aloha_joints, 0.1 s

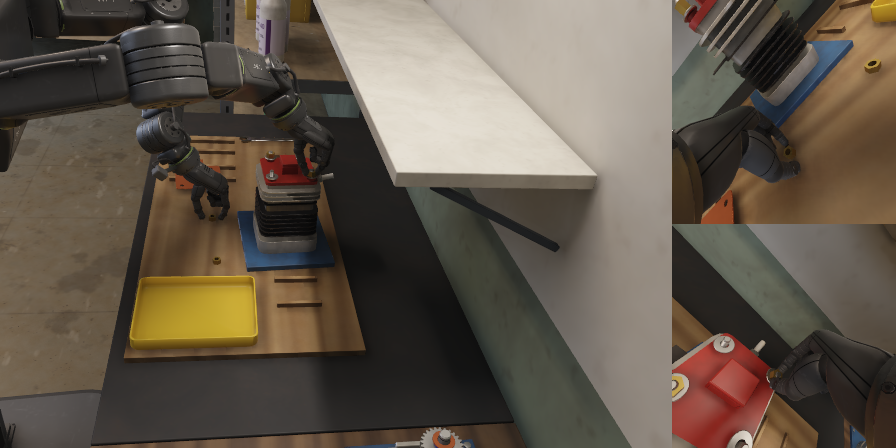R joints 109 19 -120 90 70 -55 80, 610 -47 196, -1 0 -100, 100 2 -1, 2, tips 14 29 104, 13 50 105, 6 37 55, -8 34 50, -18 33 45. L joints 89 31 -129 122 24 -65 110, 434 80 24, 0 1 -100, -99 15 0, 15, tips 12 -20 104, 12 -58 105, 5 -36 62, -8 -34 55, -18 -33 50. Torso joints 779. Base. Camera 370 -1063 751, 24 81 -54, 97 -22 10
[1.553, 0.536, -2.245, 2.125, 0.423, -1.141, 1.926, 0.18, 0.012, -0.020, 0.104, 0.012, -0.058, 0.105, 0.005, -0.036, 0.062, -0.008, -0.034, 0.055, -0.018, -0.033, 0.050, 1.910, 0.339, -2.094, 1.565, 1.228, -0.963, 1.396, 0.02, 0.014, 0.029, 0.104, 0.013, 0.050, 0.105, 0.006, 0.037, 0.055, -0.008, 0.034, 0.050, -0.018, 0.033, 0.045, 0.779, 0.000, 0.000, 0.000]

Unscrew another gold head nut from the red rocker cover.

[1.551, 0.535, -2.246, 2.124, 0.419, -1.142, 1.928, 0.18, 0.013, -0.019, 0.104, 0.012, -0.059, 0.106, 0.005, -0.037, 0.062, -0.008, -0.034, 0.055, -0.018, -0.033, 0.050, 1.896, 0.414, -2.085, 1.569, 1.302, -0.769, 1.025, 0.00, 0.015, 0.048, 0.097, 0.016, 0.033, 0.098, 0.006, 0.037, 0.053, -0.008, 0.034, 0.048, -0.017, 0.033, 0.045, 0.779, 0.000, 0.000, 0.000]
